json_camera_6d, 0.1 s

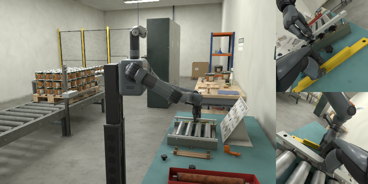R 464 210 1845, 1 97 26, 31 -24 92, 17, tips 16 29 124, 25 62 125, 6 63 124, -14 43 56. L 501 258 1983, 2 98 19, 3 -19 98, 7, tips 17 -37 122, 25 -60 124, 6 -60 124, -13 -40 65. Base. Camera 666, -1 -98 -19
{"right": {"position": [0.464, 0.210, 1.845], "rotation": [-0.952, -0.073, 0.296, 0.305, -0.245, 0.920], "gripper": 0.017, "thumb": [0.016, 0.029, 0.124], "index": [0.025, 0.062, 0.125], "middle": [0.006, 0.063, 0.124], "ring": [-0.014, 0.043, 0.056]}, "left": {"position": [0.501, 0.258, 1.983], "rotation": [-0.999, 0.011, 0.037, 0.034, -0.186, 0.982], "gripper": 0.007, "thumb": [0.017, -0.037, 0.122], "index": [0.025, -0.060, 0.124], "middle": [0.006, -0.060, 0.124], "ring": [-0.013, -0.040, 0.065]}, "base": [0.000, 0.000, 0.000]}

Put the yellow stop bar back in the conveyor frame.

{"right": {"position": [0.465, 0.212, 1.845], "rotation": [-0.952, -0.072, 0.297, 0.305, -0.245, 0.920], "gripper": 0.002, "thumb": [0.019, 0.044, 0.119], "index": [0.024, 0.052, 0.122], "middle": [0.006, 0.058, 0.122], "ring": [-0.013, 0.042, 0.057]}, "left": {"position": [0.501, 0.258, 1.983], "rotation": [-0.999, 0.011, 0.037, 0.034, -0.187, 0.982], "gripper": 0.000, "thumb": [0.022, -0.070, 0.104], "index": [0.023, -0.043, 0.116], "middle": [0.006, -0.042, 0.115], "ring": [-0.013, -0.040, 0.062]}, "base": [0.000, 0.000, 0.000]}
